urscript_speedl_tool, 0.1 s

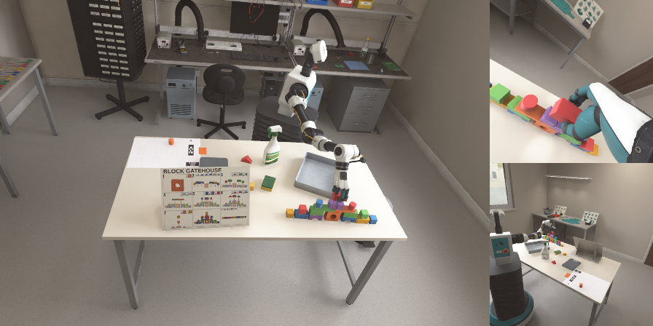R 577 1086 1115, 0 100 0, -2 0 -100, 31, tips 15 23 124, 24 69 125, 6 69 125, -10 43 56, -22 42 51. Base. Camera 1256, 6 63 77, 100 -10 0

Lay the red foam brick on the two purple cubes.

speedl(in_tool([-0.004, 0.000, 0.037, 0.02, -0.04, 0.00]), a=5)
rq_move(212)
set_thumb([0.000, 0.000, 0.000])
set_index([0.000, 0.000, 0.000])
set_middle([0.000, 0.000, 0.000])
set_ring([0.000, 0.000, 0.000])
set_little([0.000, 0.000, 0.000])
set_base([0.000, 0.000, 0.00])
